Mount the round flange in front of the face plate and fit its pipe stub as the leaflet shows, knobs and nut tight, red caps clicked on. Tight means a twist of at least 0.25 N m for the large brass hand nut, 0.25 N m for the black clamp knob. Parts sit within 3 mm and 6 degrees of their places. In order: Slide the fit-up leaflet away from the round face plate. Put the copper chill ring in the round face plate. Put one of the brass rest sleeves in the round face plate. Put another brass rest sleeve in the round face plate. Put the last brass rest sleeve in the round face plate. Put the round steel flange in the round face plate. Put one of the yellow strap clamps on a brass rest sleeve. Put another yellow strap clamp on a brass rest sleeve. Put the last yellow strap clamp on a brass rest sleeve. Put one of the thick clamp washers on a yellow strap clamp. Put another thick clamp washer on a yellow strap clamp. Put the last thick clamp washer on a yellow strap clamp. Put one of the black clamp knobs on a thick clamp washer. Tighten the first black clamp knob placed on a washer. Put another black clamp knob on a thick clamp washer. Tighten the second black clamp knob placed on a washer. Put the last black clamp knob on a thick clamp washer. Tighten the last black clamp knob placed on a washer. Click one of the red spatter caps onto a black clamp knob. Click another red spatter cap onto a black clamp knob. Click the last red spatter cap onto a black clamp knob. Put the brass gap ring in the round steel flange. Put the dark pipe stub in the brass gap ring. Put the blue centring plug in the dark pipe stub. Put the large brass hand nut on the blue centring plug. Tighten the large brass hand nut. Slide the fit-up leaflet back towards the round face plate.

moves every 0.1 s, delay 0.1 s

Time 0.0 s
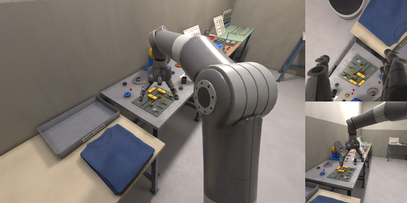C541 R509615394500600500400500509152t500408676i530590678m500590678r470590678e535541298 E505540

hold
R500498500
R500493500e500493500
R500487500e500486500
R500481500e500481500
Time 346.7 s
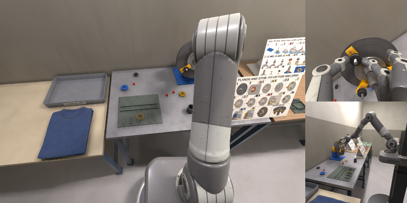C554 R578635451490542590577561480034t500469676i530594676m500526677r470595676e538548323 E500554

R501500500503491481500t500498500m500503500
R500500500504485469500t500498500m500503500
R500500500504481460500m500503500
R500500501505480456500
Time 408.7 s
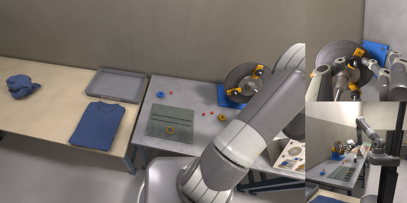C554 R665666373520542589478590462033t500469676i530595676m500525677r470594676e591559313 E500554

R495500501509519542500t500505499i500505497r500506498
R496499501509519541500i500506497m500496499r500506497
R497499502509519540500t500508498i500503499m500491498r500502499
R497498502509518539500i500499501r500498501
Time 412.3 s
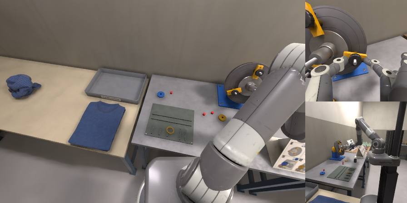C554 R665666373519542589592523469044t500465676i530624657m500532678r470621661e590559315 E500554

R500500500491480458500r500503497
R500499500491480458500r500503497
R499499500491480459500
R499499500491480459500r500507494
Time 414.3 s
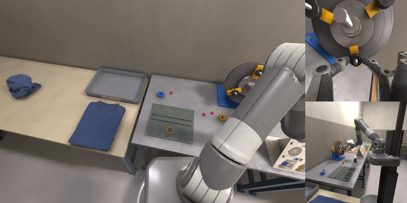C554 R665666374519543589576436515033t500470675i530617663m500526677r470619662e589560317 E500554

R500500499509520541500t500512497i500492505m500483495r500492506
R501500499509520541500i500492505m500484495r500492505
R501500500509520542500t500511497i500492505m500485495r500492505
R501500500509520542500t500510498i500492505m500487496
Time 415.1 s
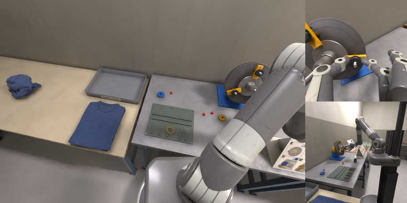C554 R666665374520541589565563457031t500469676i530598675m500524677r470600674e591559314 E500554

R495505500508519542500t500504499i500499500m500497500r500497501
R496504501508519540500t500504499i500504498m500498500r500502499
R499501500508517535500t500507498i500506497m500494498r500505498
R501501500505510521500i500502499m500491497r500501499
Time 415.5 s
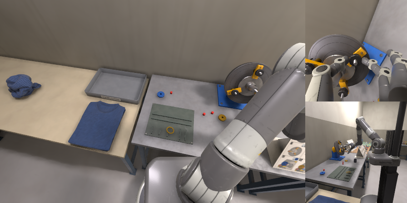C554 R665666374519542589503590456036t500468676i530598674m500527678r470599674e592558312 E500554

R501501500501503508500i500498501r500497501
Rt500508498i500496502m500490497r500496502
Rt500509498m500488497r500497501
Ri500497502r500497501
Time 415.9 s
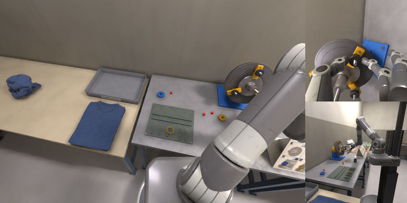C554 R665666373519543589489590459034t500468676i530597675m500526678r470596675e592558312 E500554

hold
Rt500505499i500499500m500494498r500501500
Rt500501500i500501499m500500499
R500500501500500499500t500499500m500502500
R500501501499498496500t500497500m500503500
R500501502499497495500t500496500m500503500
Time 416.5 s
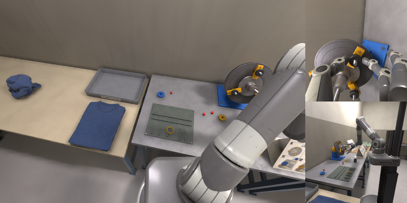C554 R665666374519543589492590458038t500466676i530596675m500528678r470597675e592558312 E500554

R500501502
R500501502500500499500i500502499m500502500r500502499
R500500501t500501500i500514493m500503500r500515492
Ri500517491r500519489
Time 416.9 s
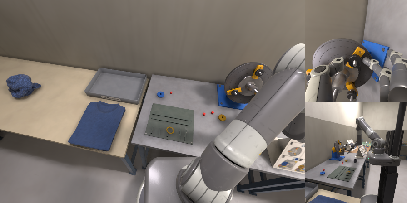C554 R665667374519542589495591458044t500464676i530601673m500531678r470601673e592559313 E500554

Ri500516490r500517489
Ri500515489r500513490
Rt500506500i500512490m500495500r500511491
hold
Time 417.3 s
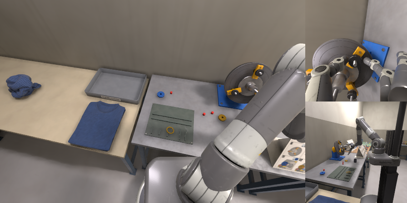C554 R665667374519542589495591458042t500466676i530621660m500531678r470621660e592559313 E500554

Rt500501500
Rm500496500
R500501500500501502500m500495500
R500500500501503505500m500499500
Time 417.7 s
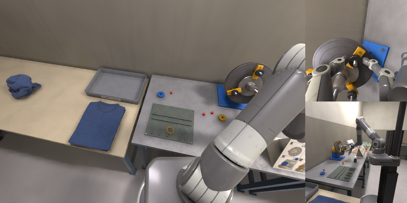C554 R665667374519543588493590458037t500466676i530624657m500526678r470625657e592559313 E500554

R500500500502504509500t500511497i500498502m500488496r500497502
R500500500503505512500t500521493i500495504m500475490r500494505
R500500500503506514500t500527490i500493506m500465484r500493506
R500500499503507514500i500492506r500492506
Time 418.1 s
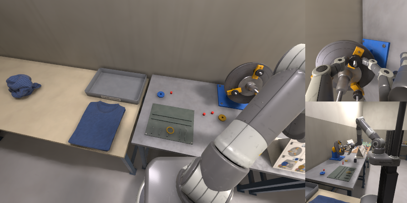C554 R665667374518542589475589463032t500469675i530620660m500525677r470620661e592559312 E500554

R500500499503507514500i500492506m500465484r500492506
R500500499503507514500i500492506r500492506
R500500499503507514500i500492505r500492505
R500500499503507515500i500492505r500492505
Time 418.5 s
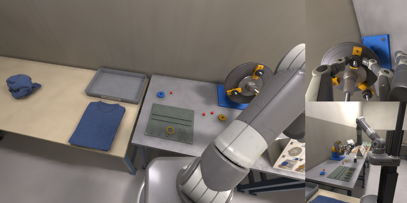C554 R665667375519543589453583470032t500469675i530610668m500525677r470610669e592559312 E500554

R500500499503506513500i500492505r500492505
R500500499502504509500i500492505r500492505
R500500500500499499500t500525491i500492504r500493504
R500500500499498496500i500492504r500496502
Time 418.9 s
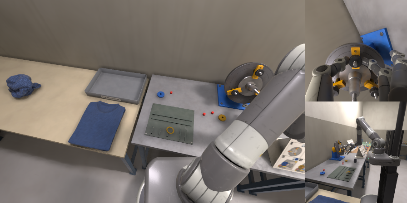C554 R665667375518543589444579474032t500469675i530600674m500525677r470600674e593559312 E500554

hold
hold
Rr500498500
hold
R499499499501502503500i500499500r500497501
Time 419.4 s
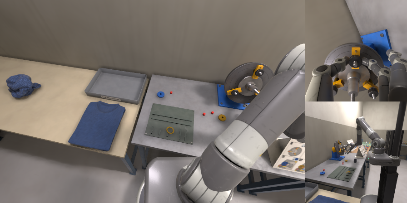C554 R665667375518543589445579473032t500469675i530595676m500525677r470597675e593558312 E500554

R499498498502503506500
R499498498502504508500
R499498498502504509500
R499498498502503506500
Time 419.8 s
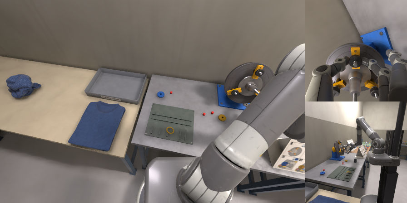C554 R665667374519543589438575477032t500469675i530594676m500525677r470595676e592558311 E500554

R499498498501502503500
hold
hold
R500499499500500500500
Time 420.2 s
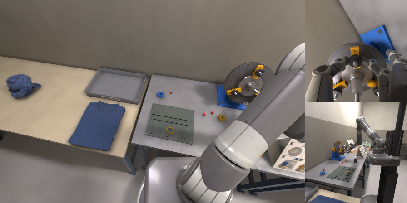C554 R664667374519543588435573478032t500469675i530594676m500525677r470595676e592558311 E500554

hold
R499499499
hold
R500500500500500500500
hold
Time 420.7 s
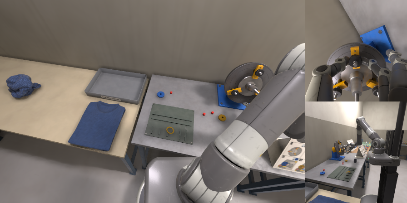C554 R665667374519543588436574478032t500469675i530594676m500525677r470595676e592558311 E500554

hold
hold
R500499498501501502500t500519494m500473489
R499498498502502504500t500507498m500490497
Rt500499500m500501500
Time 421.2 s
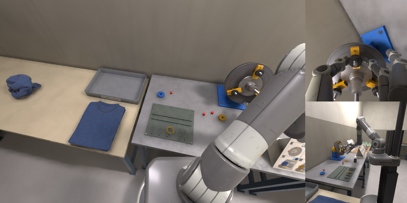C554 R665667374518543588436573478032t500469675i530594676m500525677r470595676e592558311 E500554

Rt500498500m500502500
Rt500497500m500502500
R500499499t500496500m500503500
Rt500495500i500514493m500507500r500514492
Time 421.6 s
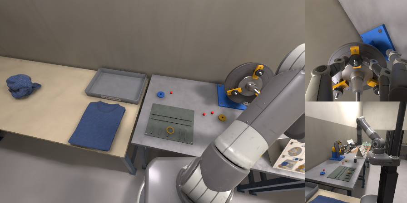C554 R664666374519542589434572479039t500466676i530594676m500528678r470595676e592558311 E500554

Rt500497500i500520489m500506500r500517491
Rt500499500r500517490
Ri500515490r500514490
R500499499i500512491r500513490
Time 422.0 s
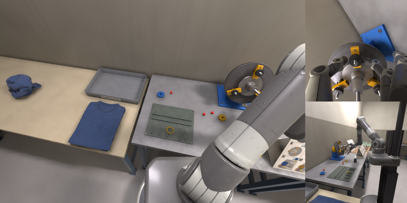C554 R665666374519542589434572479048t500463676i530613666m500534678r470612667e592558311 E500554

R498496492i500509493
R496493485i500505496r500506495
R496494485
R497497490
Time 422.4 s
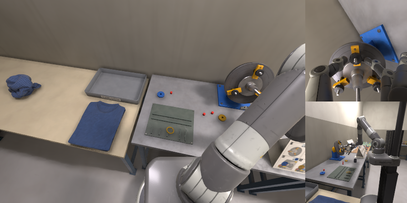C554 R664664370519542589434572480048t500463676i530624657m500535678r470623658e592555308 E500554

R498499496
hold
hold
hold
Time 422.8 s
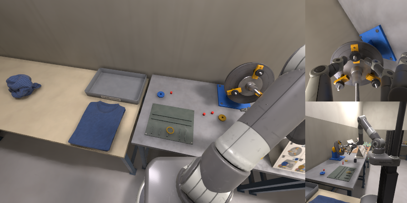C554 R663664368519542589434572479048t500463676i530624657m500535678r470624657e592555308 E500554

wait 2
Rt500492503m500508503
Rt500474506m500526505
Rt500456503m500542502
Rt500454498m500541498
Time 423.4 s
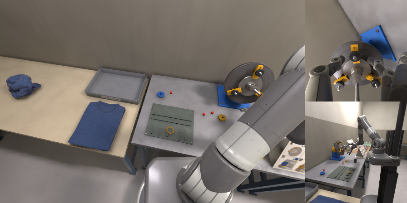C554 R663664368518542589434572479096t500440682i530624657m500560683r470624657e592555308 E500554

Rt500467495m500531495
Rt500483495
Rt500493497
hold
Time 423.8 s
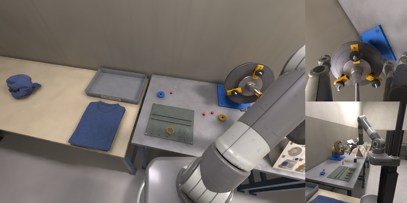C554 R663664368518542589434572479152t500410677i530624657m500589678r470624657e592555308 E500554

R499499499t500502499m500496500
R497497496499500500500t500511499m500488500
R492493495498500500500m500488500
R482489501496499499500t500510499m500489499
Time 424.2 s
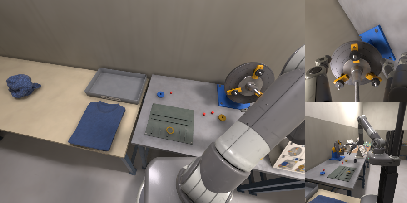C554 R661662367519544588434572478138t500418676i530624657m500579679r470624657e590553307 E500554

R472486510492498499500t500508499m500489499
R462483517487497498500t500507500m500489500
R456482518483496498500t500507500m500488500
R454483513480495497500t500507500m500487500
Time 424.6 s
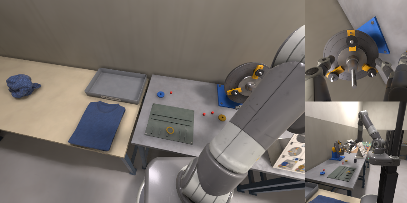C554 R646656372516558580437568463116t500426676i530624658m500565678r470624657e572541303 E500554

R456486506478493496500t500508500m500488500
R464491498479492496500t500508500m500488500
R471495493480492497500t500509500m500488498
R474500489480491498500t500509500m500488493e477493493
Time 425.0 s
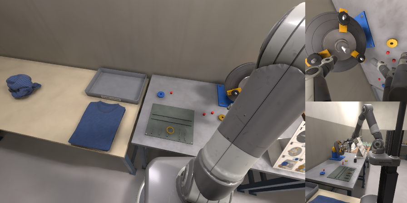C554 R629652372512579560447557437092t500435676i530624658m500550677r470624657e556532293 E500554

R472506486480489498500t500510500m500488488
R471512485479488498500t500510500m500487485
R470519486478488498500t500510499m500489489
R468527489478487499500t500509498m500490494
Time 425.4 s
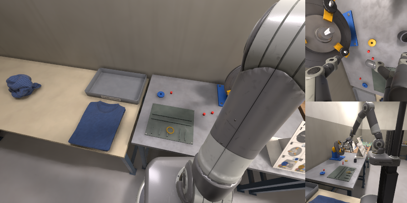C554 R616657365507593536461536415063t500446676i530624658m500533662r470624657e548531295 E500554

R467535496480487501500t500511491m500493499
R467540503483489501500t500512487
R468542510486491501500t500512484m500498500
R469542514489492502500t500511489
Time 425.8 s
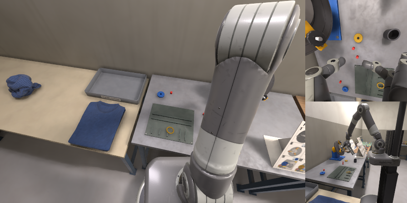C554 R601674365502599512477512403041t500462663i530624658m500526660r470624657e542539311 E500554

R473543516491494502500t500508495
R477544516493495501500t500507499
R483540513496497501500t500495504m500498499
R490534509499498501500t500501501m500499500
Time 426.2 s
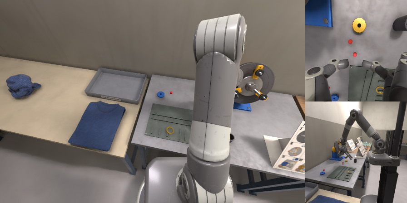C554 R591693371500600500484500401033t500469658i530624658m500525660r470624657e539552327 E500554

R496524504500499500500t500503499m500501500
R499515501t500505498m500501500
R499507500
Rt500502500
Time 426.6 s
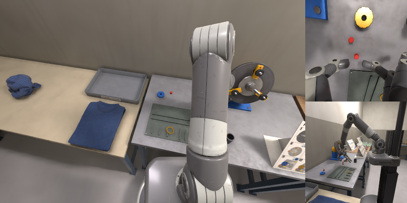C554 R590701373500600500485500401031t500471658i530624658m500526660r470624657e540557332 E500554

R501500499
hold
R500500500
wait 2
R500508499
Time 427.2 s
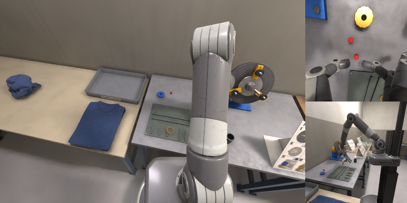C554 R590701372500600500485500401030t500472658i530624658m500526660r470624657e540556332 E500554

R499515498
R498518499
R499517499
R499514499
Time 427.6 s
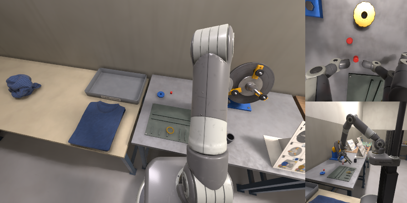C554 R589707372500600500485500401030t500472658i530624658m500526660r470624657e542560335 E500554

R500510499
R500506500
hold
hold
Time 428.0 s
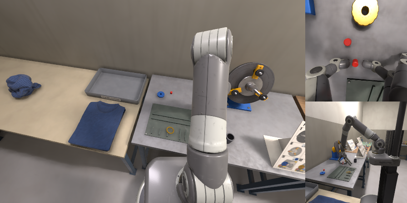C554 R589711372500600500485500401030t500472658i530624658m500526660r470624657e543562337 E500554

hold
Rt500504500m500495500
hold
Rt500504499m500495500
Rt500504499m500495500
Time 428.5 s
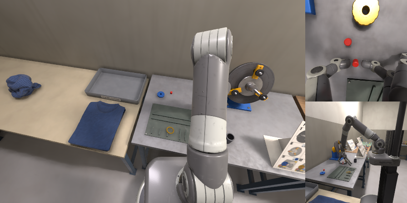C554 R589711372500600500485500401025t500474658i530624658m500522660r470624657e543562337 E500554

Rt500503500m500495500
Rt500503500m500495500
Rt500504500m500495500
Rt500504500m500495500
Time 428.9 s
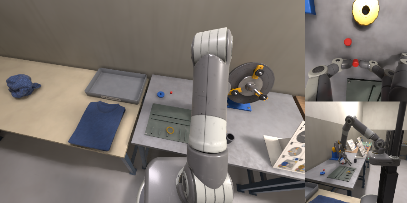C554 R589711372500600500485500401016t500478658i530624658m500517660r470624657e543562337 E500554

Rt500501499m500498499r500500501
Rt500503497i500497502m500494496r500496504
Rt500505496i500493506m500490493r500493506
Ri500490508m500490494r500493506
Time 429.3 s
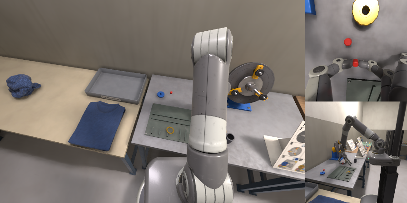C554 R589711372500600500485500401012t500479657i530621661m500515660r470623659e543562337 E500554

Rt500507497i500492506m500489495r500492506
R500495500i500492506r500492506
R501487501i500493505r500492506
R505478498502502500500r500492505
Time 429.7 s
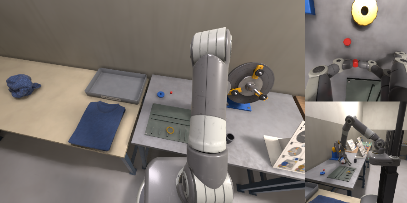C554 R589710372500600499485499401011t500480657i530612667m500514659r470614665e542562336 E500554

R511472493505505499500r500492505
R520469490509509499500i500502499r500492505
R529467486513514499500r500492504
R533469485516517500500
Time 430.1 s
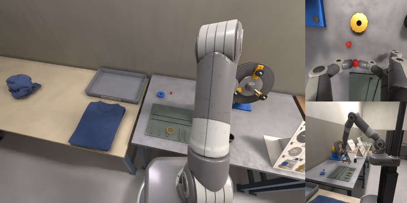C554 R596697369502600510475510404011t500480657i530606671m500514659r470604672e546549324 E500554

R532475487517517501500
R530479489517516501500r500495502e536478458
R528481491517515502500e534483461
R528483492517515503500
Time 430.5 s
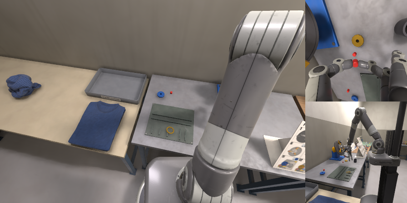C554 R610686364506594534451533419011t500480657i530608670m500514659r470597675e561539306 E500554

R526485494517514503500
R530484496519515505500
R539482496523517507500
R547480497526517509500
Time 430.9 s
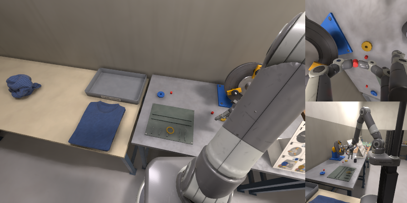C554 R623678362511582557432548444011t500480657i530608670m500514659r470595676e571538298 E500554

R549480499525515509500
R549480500523512509500
R547481502521510509500
R545484503519508508500
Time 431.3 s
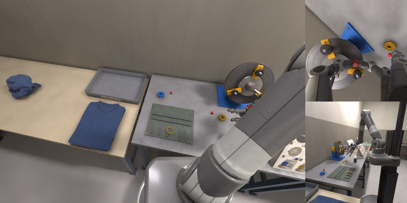C554 R645669362516559579416551479011t500480657i530608670m500514659r470595676e585544297 E500554

R540487505515505506500
R532491507511503505500
R522496509507502503500
R513500510504501502500
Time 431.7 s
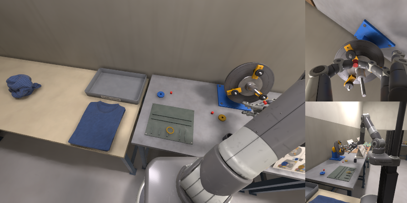C554 R661663365518544588411545495011t500480657i530608670m500514659r470595676e595551297 E500554

R506503510
R502503508501501500500
hold
hold
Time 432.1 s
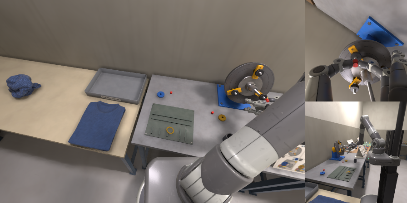C554 R664664369518542589410544497011t500480657i530608670m500514659r470595676e596553299 E500554

hold
hold
hold
R499500501499500499500
R499500502497500499500
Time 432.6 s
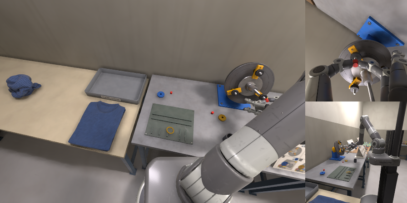C554 R664664369518542589410545497011t500480657i530608670m500514659r470595676e596553299 E500554

R499500503497500500500
R500500504
R501502504
R500502504
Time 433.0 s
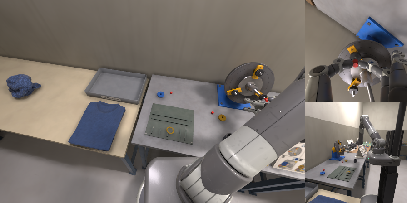C554 R664664370519545587411545496011t500480657i530608670m500514659r470595676e595553300 E500554

R500502504
R501501504
R501502504
R501502504
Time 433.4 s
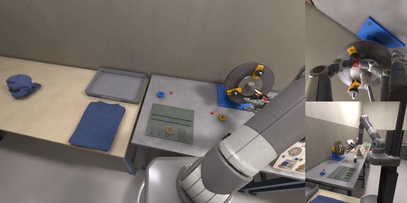C554 R664665372518545587411545496011t500480657i530608670m500514659r470595676e595553301 E500554

R500501503
hold
R500500500
hold
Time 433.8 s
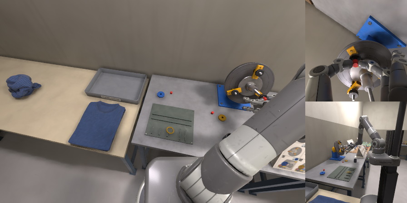C554 R664666373519545587411545496011t500480657i530608670m500514659r470595676e595554302 E500554

hold
R500500501t500509496m500484491r500501500
R500501502t500510495m500482489
R501501503t500511495m500481489r500499500
